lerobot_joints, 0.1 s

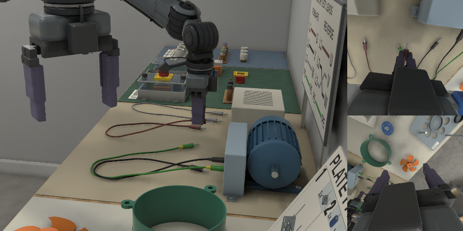R joints -12 -8 13 122 -17 -108 26, 341 -280 303, 0 0 -100, -42 -91 0, 94. L joints -22 10 -3 94 -23 -70 44, 268 257 92, 1 0 -100, 27 -96 0, 11. Torso joints 786. Base. Camera 754 -745 513, -46 82 -35, 87 49 1
{"right_j1.pos": -12.4, "right_j2.pos": -8.3, "right_j3.pos": 13.4, "right_j4.pos": 121.5, "right_j5.pos": -16.9, "right_j6.pos": -108.1, "right_j7.pos": 26.3, "right_grip.pos": 100, "left_j1.pos": -22.1, "left_j2.pos": 9.8, "left_j3.pos": -2.7, "left_j4.pos": 94.2, "left_j5.pos": -23.1, "left_j6.pos": -69.7, "left_j7.pos": 43.8, "left_grip.pos": 12, "t1.pos": 786.3, "forward.pos": 0.0, "left.pos": 0.0, "turn_left.pos": 0.0}

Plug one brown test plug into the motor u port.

{"right_j1.pos": -12.4, "right_j2.pos": -8.3, "right_j3.pos": 13.4, "right_j4.pos": 121.5, "right_j5.pos": -16.9, "right_j6.pos": -108.1, "right_j7.pos": 26.2, "right_grip.pos": 100, "left_j1.pos": -16.7, "left_j2.pos": 8.0, "left_j3.pos": -6.6, "left_j4.pos": 90.0, "left_j5.pos": -19.1, "left_j6.pos": -71.5, "left_j7.pos": 45.6, "left_grip.pos": 0, "t1.pos": 786.3, "forward.pos": -0.1, "left.pos": 0.0, "turn_left.pos": 0.0}
